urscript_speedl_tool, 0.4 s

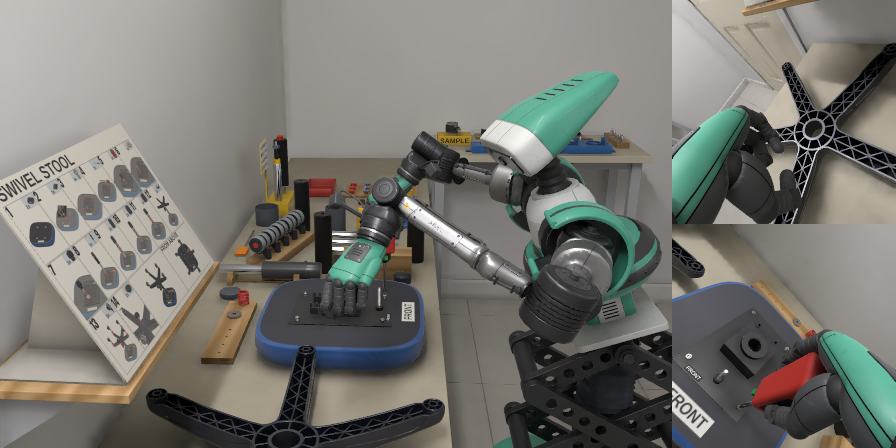R 103 552 1544, 0 100 0, -99 0 -16, 35, tips 15 21 124, 21 72 125, 4 72 125, -13 71 122, -28 68 109. L 2 544 1109, -7 100 2, 59 2 81, 11, tips 18 -29 106, 17 -65 108, 7 -43 74, -10 -40 66, -21 -39 59. Base. Camera 777, -1 32 95, 100 2 0

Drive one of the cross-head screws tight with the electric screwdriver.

speedl(in_tool([0.000, 0.000, 0.000, 0.00, 0.00, 0.00]), a=5) # right
rq_move(201) # right
set_thumb([0.000, 0.000, 0.000]) # right
set_index([0.000, 0.000, 0.000]) # right
set_middle([0.000, 0.000, 0.000]) # right
set_ring([0.000, 0.000, 0.000]) # right
set_little([0.000, 0.000, 0.000]) # right
speedl(in_tool([0.000, 0.000, 0.000, 0.00, 0.00, 0.00]), a=5) # left
rq_move(227) # left
set_thumb([0.000, 0.000, 0.000]) # left
set_index([0.000, 0.000, 0.000]) # left
set_middle([0.000, 0.000, 0.000]) # left
set_ring([0.000, 0.000, 0.000]) # left
set_little([0.000, 0.000, 0.000]) # left
set_base([0.000, 0.000, 0.000])
